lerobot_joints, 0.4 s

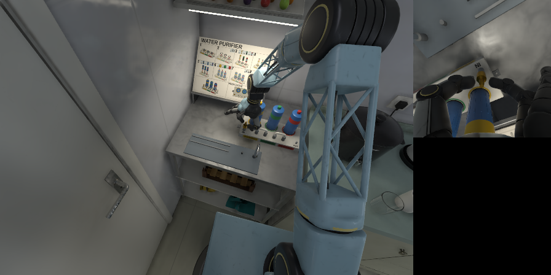R joints -11 43 6 102 -4 34 -37, 711 186 881, 1 4 -100, 57 82 3, 26, tips 0 -26 157, 30 121 160, 0 24 160, -30 122 159. Torso joints 532. Base. Camera 11 222 1674, 57 15 -81, 25 -97 0
{"j1.pos": -10.6, "j2.pos": 43.0, "j3.pos": 6.1, "j4.pos": 101.9, "j5.pos": -3.8, "j6.pos": 34.4, "j7.pos": -37.2, "grip.pos": 17, "thumb_x.pos": 0.0, "thumb_y.pos": -26.0, "thumb_z.pos": 157.4, "index_x.pos": 30.3, "index_y.pos": 121.4, "index_z.pos": 159.5, "middle_x.pos": 0.0, "middle_y.pos": 23.5, "middle_z.pos": 160.3, "ring_x.pos": -30.3, "ring_y.pos": 122.1, "ring_z.pos": 158.9, "t1.pos": 532.2, "forward.pos": 0.0, "left.pos": 0.0, "turn_left.pos": 0.0}

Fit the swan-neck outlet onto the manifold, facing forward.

{"j1.pos": -10.1, "j2.pos": 39.4, "j3.pos": 6.6, "j4.pos": 101.9, "j5.pos": -3.5, "j6.pos": 38.0, "j7.pos": -37.3, "grip.pos": 17, "thumb_x.pos": 0.0, "thumb_y.pos": -26.0, "thumb_z.pos": 158.3, "index_x.pos": 30.3, "index_y.pos": 123.9, "index_z.pos": 157.3, "middle_x.pos": 0.0, "middle_y.pos": 23.3, "middle_z.pos": 160.7, "ring_x.pos": -30.3, "ring_y.pos": 124.1, "ring_z.pos": 157.4, "t1.pos": 532.3, "forward.pos": -0.1, "left.pos": 0.0, "turn_left.pos": 0.0}
